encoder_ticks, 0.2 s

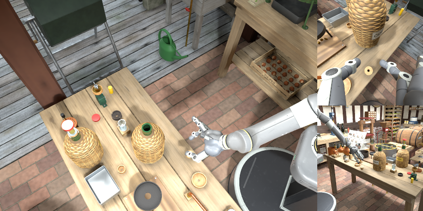R joints -27 18 7 126 74 -20 38, 596 281 151, 68 16 -72, 27 -96 4, 54, tips 0 -39 176, 30 125 157, 0 38 178, -30 124 157. Torso joints 642. Base. Camera 506 721 1249, 26 -43 -86, -86 -51 0
1735,2254,2130,3480,2887,1822,2475,54,0,-39,176,30,125,157,0,38,178,-30,124,157,642,0,0,2048

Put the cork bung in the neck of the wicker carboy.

1790,2309,2195,3503,2742,1753,2650,54,0,-39,176,30,125,157,0,38,178,-30,124,157,642,0,0,2048
